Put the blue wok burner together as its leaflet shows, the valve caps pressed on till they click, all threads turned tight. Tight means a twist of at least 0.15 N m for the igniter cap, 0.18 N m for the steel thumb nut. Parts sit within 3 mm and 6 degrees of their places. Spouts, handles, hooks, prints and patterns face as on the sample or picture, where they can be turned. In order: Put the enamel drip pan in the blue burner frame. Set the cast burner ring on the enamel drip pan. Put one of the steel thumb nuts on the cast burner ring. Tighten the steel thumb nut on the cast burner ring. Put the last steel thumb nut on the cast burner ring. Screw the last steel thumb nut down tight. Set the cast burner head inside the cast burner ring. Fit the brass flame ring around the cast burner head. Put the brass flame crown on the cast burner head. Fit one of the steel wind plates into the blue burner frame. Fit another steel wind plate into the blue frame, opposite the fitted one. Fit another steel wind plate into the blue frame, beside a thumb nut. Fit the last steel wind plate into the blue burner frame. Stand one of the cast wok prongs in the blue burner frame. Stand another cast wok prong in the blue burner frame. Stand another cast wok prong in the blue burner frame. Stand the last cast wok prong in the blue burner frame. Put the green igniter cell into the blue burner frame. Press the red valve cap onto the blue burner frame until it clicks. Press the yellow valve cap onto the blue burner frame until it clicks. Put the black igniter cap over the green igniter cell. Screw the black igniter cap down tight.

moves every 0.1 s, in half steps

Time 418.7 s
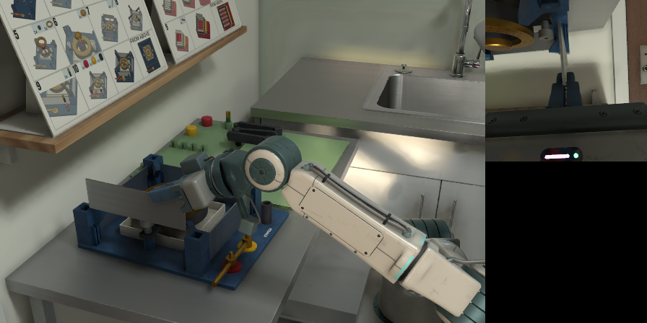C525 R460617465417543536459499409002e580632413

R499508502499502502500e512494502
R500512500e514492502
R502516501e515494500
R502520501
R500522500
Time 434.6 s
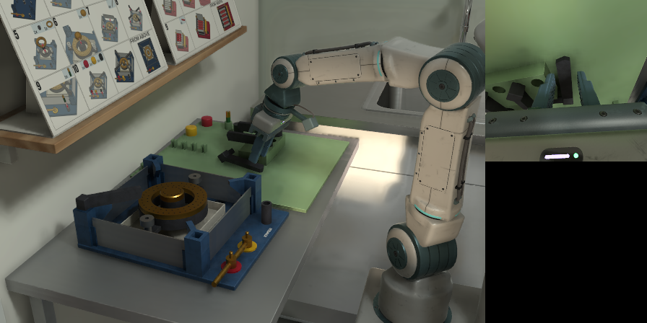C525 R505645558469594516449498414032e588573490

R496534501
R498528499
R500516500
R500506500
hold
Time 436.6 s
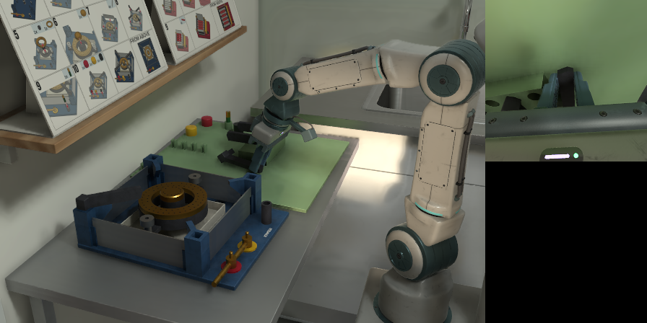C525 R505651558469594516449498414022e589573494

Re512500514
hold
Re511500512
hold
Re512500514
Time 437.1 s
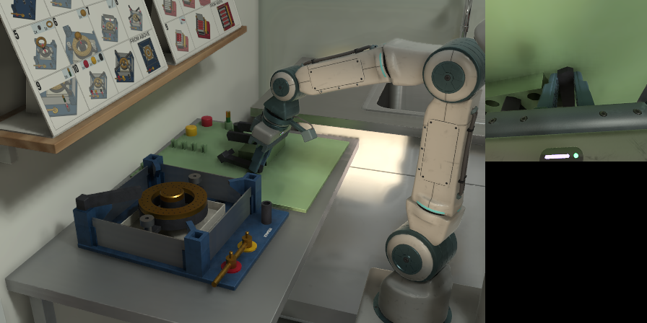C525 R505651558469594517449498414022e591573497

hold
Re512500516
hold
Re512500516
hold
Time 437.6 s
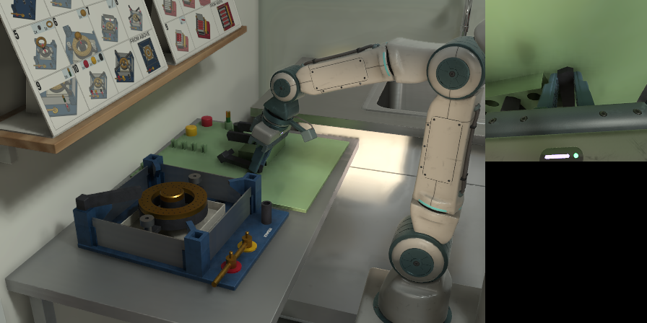C525 R505651558469594517449499414022e594573501

Re512500516
Re513502519
Re513502519
Re512502516
R499500502499500502500e511502518
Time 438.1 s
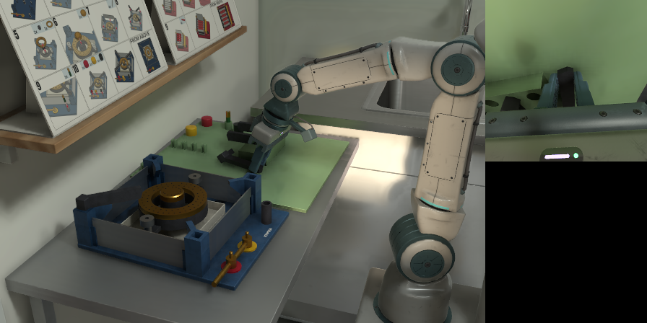C525 R505651558469594517449499414022e597573505

Re513502519
Re512502521
Re514504523
R499502502e515504526
R499498502e513504525
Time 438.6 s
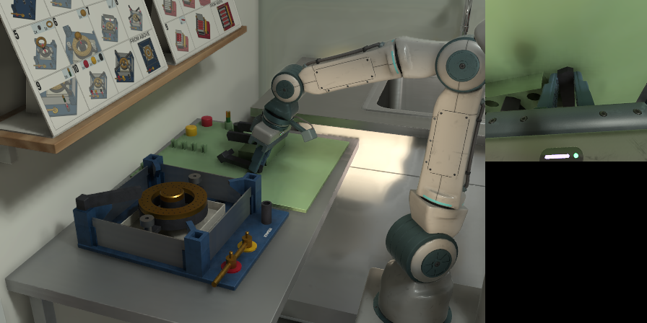C525 R505651558469594516449498414022e600574511

R499488502e512504516
R499474502
R500458500
R497446495499500504500
R490446478489502509500
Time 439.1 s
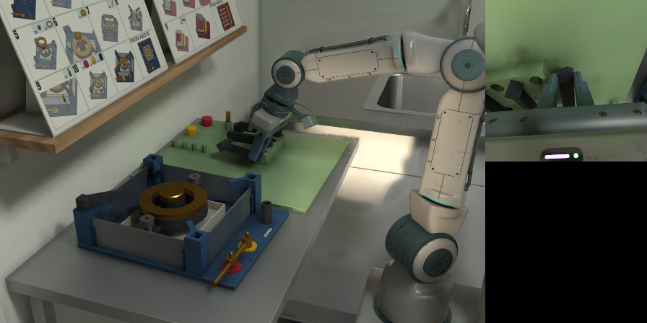C525 R504641557468594515449496414022e603575513

R479452460480502517500
R468458444476500522500
R462460435474498528500
R459464432474498529500e528510526
R457468432476496530500
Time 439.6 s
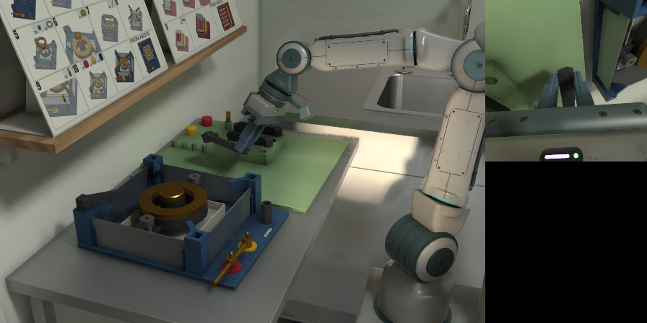C525 R495631541449586493454466418022e609576517

R455474429476494530500
R456474427474492529500
R457476425474492529500
R459478424474492529500
R463480419474494529500
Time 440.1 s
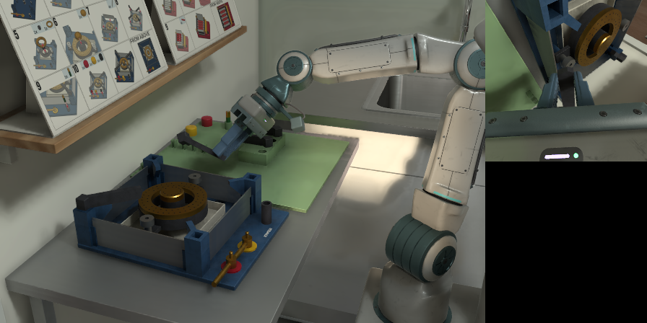C525 R484625520431566470472437428022e612579525

R464480415472494529500e503518556
R468480410471496526500e495520563
R471482407469498524500e485524573
R477482400467500523500e476526574
R483484394466502521500e466528573
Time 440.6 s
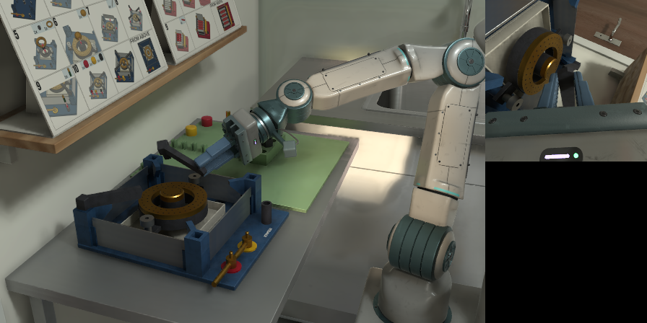C525 R476620495420538454489415449022e609584541

R493486391467508517500
R500488387469514513500
R510488388470520509500
R515490392470522507500
R522492396472524508500
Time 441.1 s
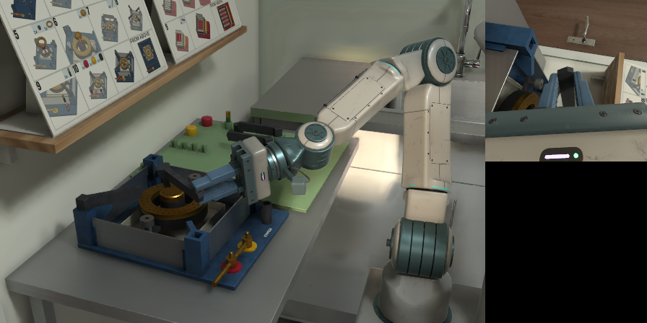C525 R478618465410518461490403477022e595585548

R525494401477528507500
R528498406481530509500
R526502412482530509500
R522506425486528512500
R515510440489524513500
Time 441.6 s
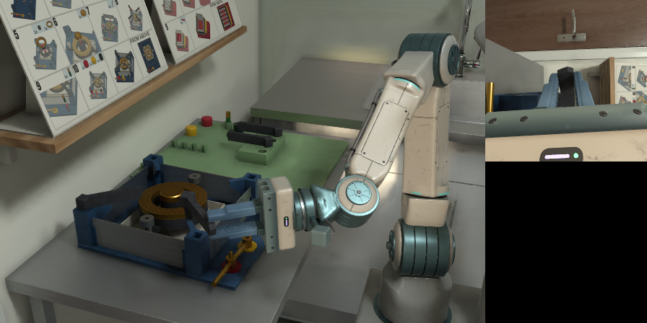C525 R485619442401506485494400497022e586575520

R506510460492516512500
R503508476496510511500
R501502490
hold
hold
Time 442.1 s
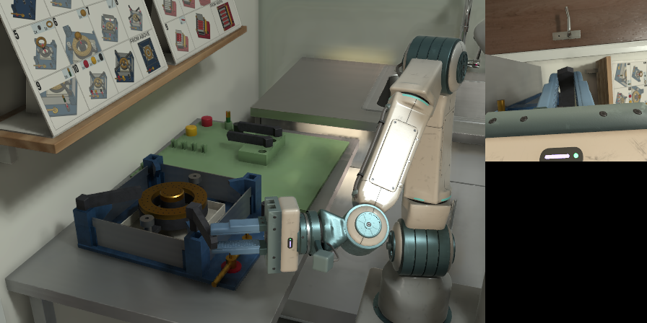C525 R485621438400500491500400500022e584573505

hold
hold
hold
R502498501
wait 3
R503500499503500503500
R503504497
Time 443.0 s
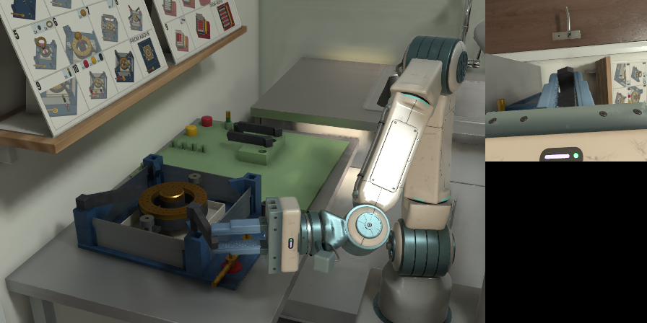C525 R486621438400500491500400499022e584573506

R501506496504500501500
R500508500
R500510500
R500514500
R500522500
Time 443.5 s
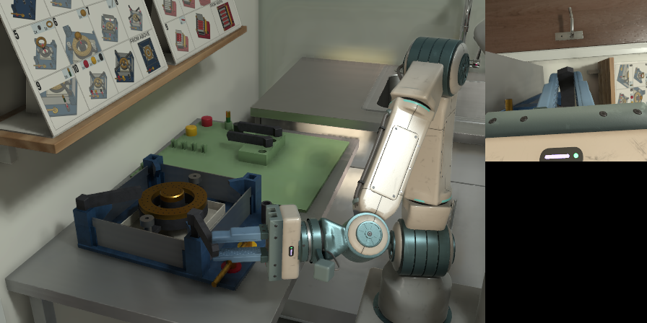C525 R486625437400500491500400498022e584573503

R502530501
R502526501
R500518500
hold
hold
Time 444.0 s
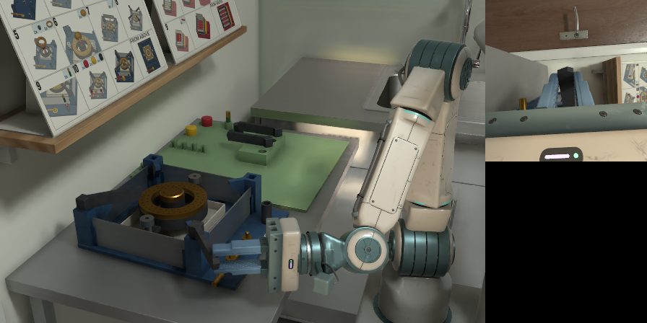C525 R486630437400500491500400498022e583573498

hold
R500500500500500500523
hold
R502500501500500500500
hold
hold
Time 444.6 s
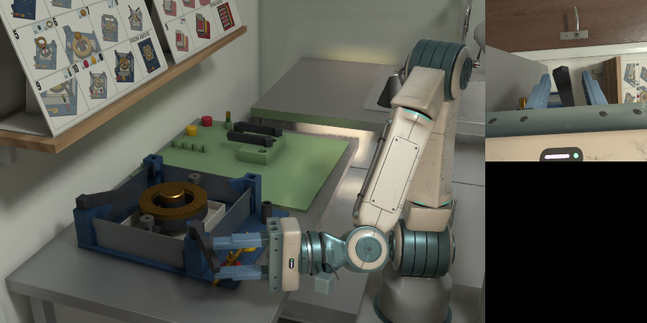C525 R486630437400500491500400499045e583573498

hold
R504500501
R514500502
R522500503
R525500502
R525500502
